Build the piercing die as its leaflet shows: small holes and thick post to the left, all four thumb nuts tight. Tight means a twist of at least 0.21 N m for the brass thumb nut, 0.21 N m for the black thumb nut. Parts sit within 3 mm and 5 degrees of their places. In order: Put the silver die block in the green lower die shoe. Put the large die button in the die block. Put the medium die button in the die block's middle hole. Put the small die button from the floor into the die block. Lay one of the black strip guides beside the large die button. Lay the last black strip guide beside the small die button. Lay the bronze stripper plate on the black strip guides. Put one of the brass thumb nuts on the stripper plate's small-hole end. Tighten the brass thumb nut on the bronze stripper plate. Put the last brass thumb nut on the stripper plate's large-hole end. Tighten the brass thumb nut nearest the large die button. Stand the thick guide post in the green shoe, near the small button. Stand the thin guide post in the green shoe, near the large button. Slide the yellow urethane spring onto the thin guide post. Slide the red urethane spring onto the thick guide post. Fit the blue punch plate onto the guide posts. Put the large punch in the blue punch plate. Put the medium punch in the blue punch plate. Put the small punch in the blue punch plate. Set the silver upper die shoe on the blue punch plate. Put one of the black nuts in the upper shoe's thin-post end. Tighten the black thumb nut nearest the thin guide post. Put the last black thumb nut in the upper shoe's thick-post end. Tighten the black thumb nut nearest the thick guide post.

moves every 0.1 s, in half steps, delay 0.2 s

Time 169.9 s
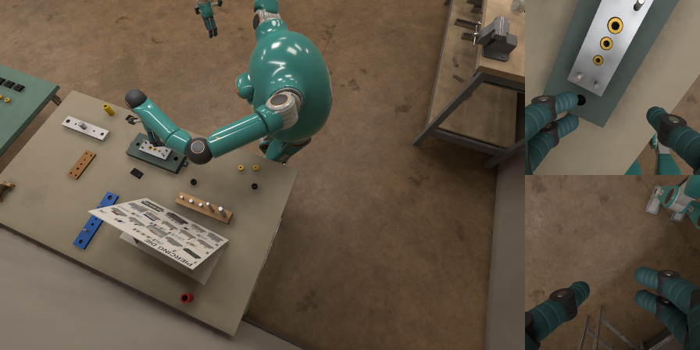C567 R437733540500600500546500411040t500471645i512528646m488528646e497662583 L390753403501600498495502600061t500540645i512461646m488461647e447707359

B526482526
B533478532
L498500502 B538475538
B543472544
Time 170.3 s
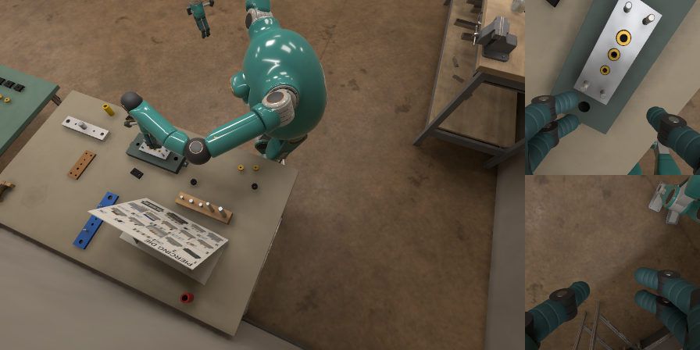C567 R425733539500600500550500414040t500471645i512528646m488528646e483662585 L386753400501600498490502599061t500540645i512461646m488461647e445707360

B547469547
B550468550
B551467552
B552467552
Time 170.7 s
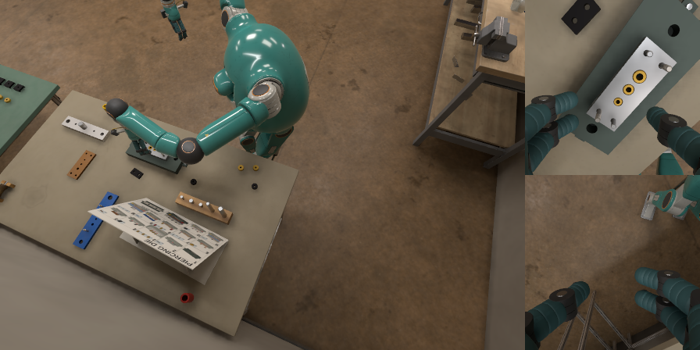C567 R395733535500600500561500421040t500471645i512528646m488528646e446662588 L374753392501600498477502597061t500540645i512461646m488461647e438707360

B551467551
B549468549
B546470546
B541473542
